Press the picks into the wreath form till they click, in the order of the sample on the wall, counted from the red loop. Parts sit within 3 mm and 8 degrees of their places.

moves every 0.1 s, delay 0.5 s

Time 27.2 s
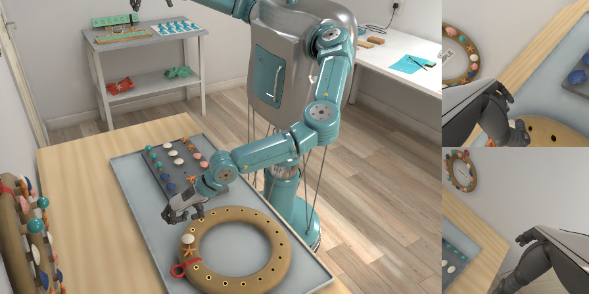C536 R445575557500600500410500457096t515488623i521606624m504606625e465571626 L472691429497600503598502520025t516481606i516426607m506456574e565623445

L491500532499514500500e490502506
L494502524500511500500
L496504516500507500500
L498503508500503500500
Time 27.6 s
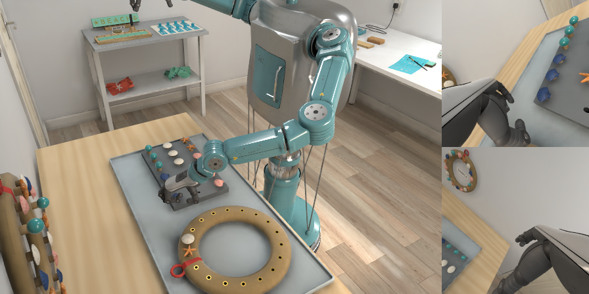C536 R445575557500600500410500457096t515488623i521606624m504606625e465571626 L468691447498600501600502493025t516481606i516426607m506456574e561624447

L499501502500501500500
L500500500
hold
L500501500t500499500
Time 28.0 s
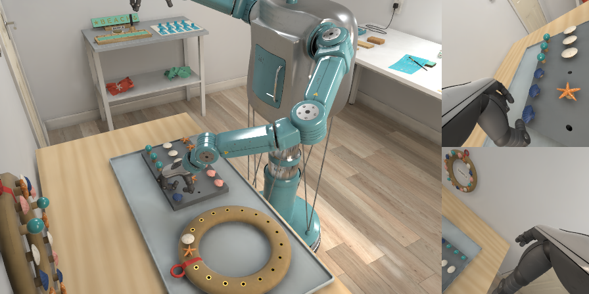C536 R445575557500600500410500457096t515488623i521606624m504606625e465571626 L465692458498600500597502477025t516481606i516426607m506456574e558625449

L501507500i500502500
L501513500i500500501
L501516500
L500516500i500499500
L500513500
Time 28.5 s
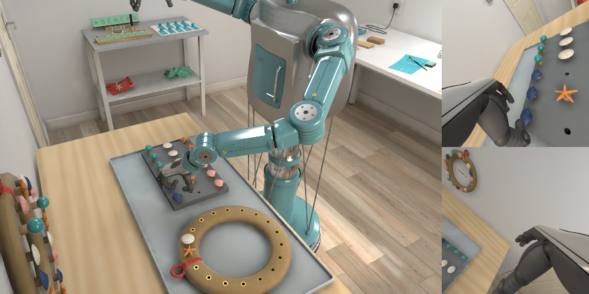C536 R445575557500600500410500457096t515488623i521606624m504606625e465571626 L465692459498600500597502476025t516481606i516426607m506456574e557625450

L500508500
L500504499
hold
L500500500
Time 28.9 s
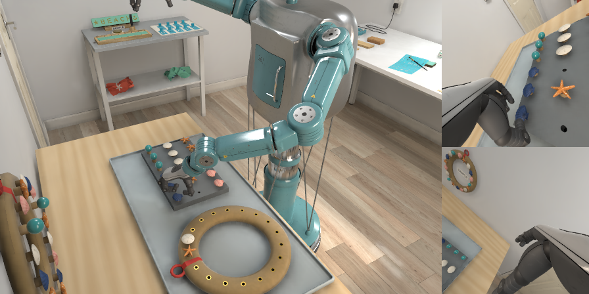C536 R445575557500600500410500457096t515488623i521606624m504606625e465571626 L465698459498600501597502476024t516480606i516426608m506456574e557628452

hold
Lt500498500i500503500
Lt501493500i501508500
Lt501490500i501512500
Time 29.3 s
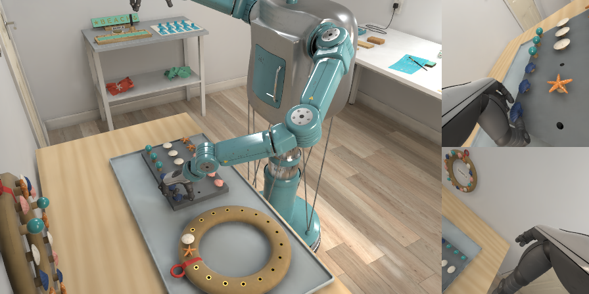C536 R445575557500600500410500457096t515488623i521606624m504606625e465571626 L465701459498600501597502476024t516480606i516426608m506456574e556630452

Lt501493501i500503500
Lt500500499i500500499m500500499
Lt500500499i500501498m500500497
Lt500499499i500503499
Lm500500497
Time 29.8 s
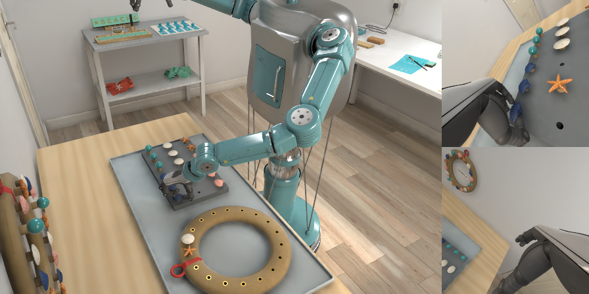C536 R445575557500600500410500457096t515488623i521606624m504606625e465571626 L465701459498600501597502476016t517475606i517432608m506456574e556629452

Lt501497500i501503500m500500497
L500499500
L500497500t501497499i501504499m500500497
L500492500
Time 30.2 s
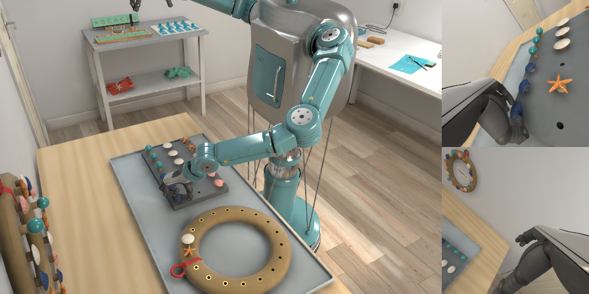C536 R445575557500600500410500457096t515488623i521606624m504606625e465571626 L465701459498600501597502476015t517474606i517432607m507456571e556629452

L500488500
L500485500t500496499m500499498
L500483500
L500489500
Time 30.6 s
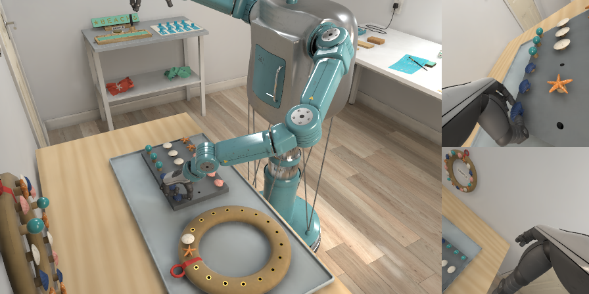C536 R445575557500600500410500457096t515488623i521606624m504606625e465571626 L465700459498600501597502476015t517474606i518433608m507456568e556629452

L500496500
hold
hold
L501495496500499500500
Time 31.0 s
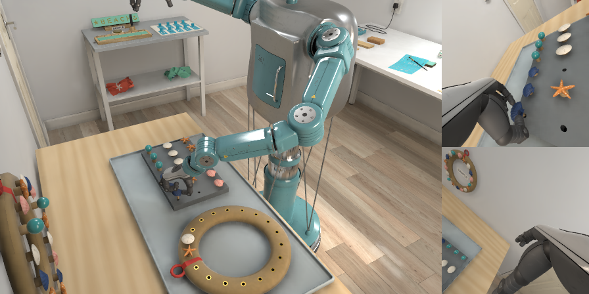C536 R445575557500600500410500457096t515488623i521606624m504606625e465571626 L465694459498600500597502476015t517474607i518433608m507455566e558627450

L504490490500497500500
L508489481500494500500
L511492473500492500500
L514495466500490500500e514492491
L516499462500489500500e514492491
